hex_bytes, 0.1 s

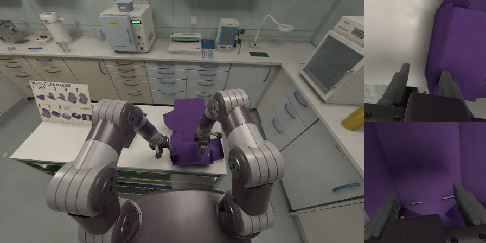R 111 740 415, 0 100 1, -3 -1 100, 90. L -94 725 381, 28 96 9, 96 -28 2, 52. Base. Camera 815, 0 77 63, 100 0 0

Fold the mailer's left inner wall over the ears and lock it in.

8008008008008008000A5800800800800800800744800800800
